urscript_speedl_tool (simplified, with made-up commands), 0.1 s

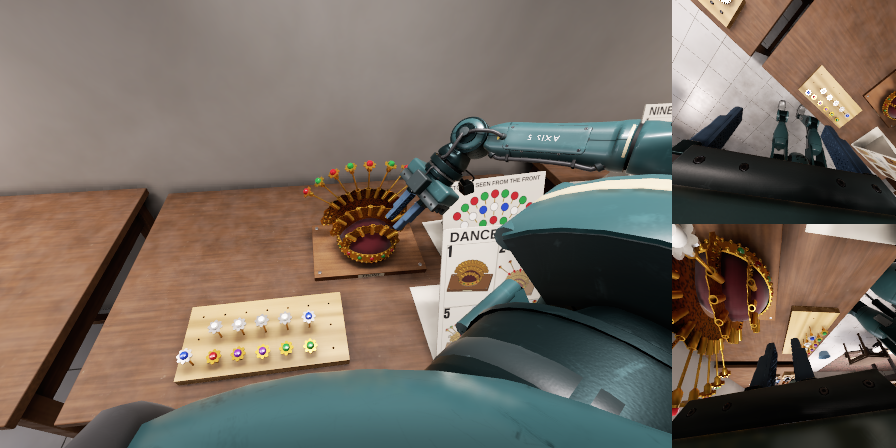R 128 423 426, -56 82 -16, 40 9 -91, 21. L -409 153 144, 0 100 0, 81 0 58, 110. Base. Head -36 46. Camera 638, 0 72 70, 100 0 0

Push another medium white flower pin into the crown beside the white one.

right: speedl(in_tool([-0.148, 0.016, 0.136, -0.20, 0.48, -0.41]), a=5)
right: rq_move(206)
left: speedl(in_tool([0.000, 0.000, 0.000, 0.00, 0.00, 0.00]), a=5)
left: rq_move(0)
set_base([0.000, 0.000, 0.00])
set_head([0.00, 0.00])
